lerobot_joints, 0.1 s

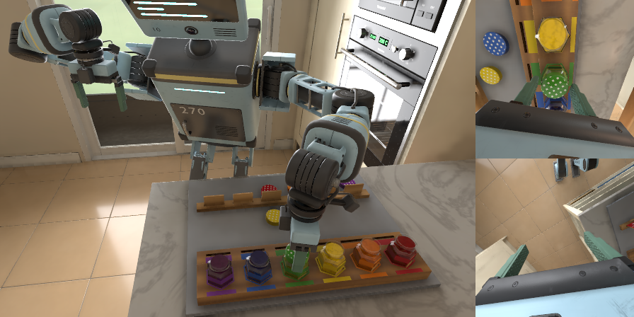R joints 156 53 -89 123 -55 102 -106, 360 -223 255, 0 0 -100, 0 100 0, 110. L joints 129 41 -97 65 97 -92 -63, 632 347 97, 0 0 -100, 100 5 0, 61. Torso joints 369. Base. Camera 1033 298 608, -80 -16 -58, -19 98 0
{"right_j1.pos": 155.6, "right_j2.pos": 53.1, "right_j3.pos": -89.4, "right_j4.pos": 122.7, "right_j5.pos": -55.5, "right_j6.pos": 102.2, "right_j7.pos": -106.4, "right_grip.pos": 100, "left_j1.pos": 129.1, "left_j2.pos": 40.7, "left_j3.pos": -97.1, "left_j4.pos": 65.4, "left_j5.pos": 96.7, "left_j6.pos": -92.0, "left_j7.pos": -62.6, "left_grip.pos": 56, "t1.pos": 369.1, "forward.pos": 0.0, "left.pos": 0.0, "turn_left.pos": 0.0}

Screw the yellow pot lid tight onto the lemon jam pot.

{"right_j1.pos": 155.6, "right_j2.pos": 53.2, "right_j3.pos": -89.4, "right_j4.pos": 122.7, "right_j5.pos": -55.5, "right_j6.pos": 102.2, "right_j7.pos": -106.4, "right_grip.pos": 100, "left_j1.pos": 130.0, "left_j2.pos": 40.5, "left_j3.pos": -96.6, "left_j4.pos": 65.0, "left_j5.pos": 96.8, "left_j6.pos": -93.3, "left_j7.pos": -62.8, "left_grip.pos": 56, "t1.pos": 369.1, "forward.pos": -0.1, "left.pos": 0.1, "turn_left.pos": 0.0}
